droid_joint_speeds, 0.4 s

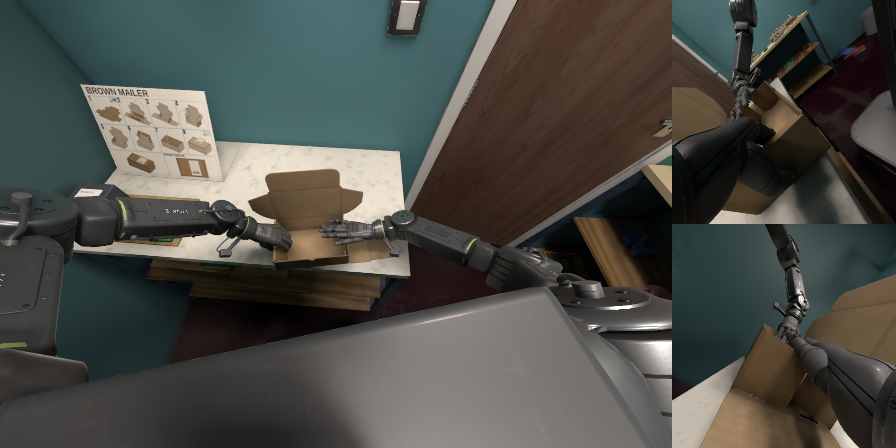R joints 22 40 -57 77 138 -47 -99, 408 -88 16, -5 61 -79, 27 77 58, 25, tips 46 87 63, 23 121 81, 3 129 85, -14 119 85, -35 104 68. L joints 81 34 -132 86 -26 29 78, 428 107 29, -2 -7 -100, 17 98 -8, 18, tips 13 -30 102, 17 -60 105, 4 -60 105, -10 -58 102, -23 -57 92. Torso joints 814. Base. Camera 117 -14 668, 50 -10 -86, -19 -98 0

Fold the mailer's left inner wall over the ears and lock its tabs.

[0.00, 0.00, 0.00, 0.00, 0.00, 0.00, 0.00, 0.69, 0.003, -0.001, -0.002, 0.000, 0.000, 0.000, 0.000, 0.000, 0.000, 0.000, 0.000, 0.000, 0.001, -0.001, 0.005, 0.00, 0.00, 0.00, 0.01, 0.00, 0.00, 0.00, 1.00, 0.001, -0.013, -0.006, 0.001, 0.011, -0.004, 0.000, 0.006, -0.003, 0.000, 0.003, -0.001, 0.001, 0.005, 0.000, 0.000, 0.000, 0.000, 0.000]
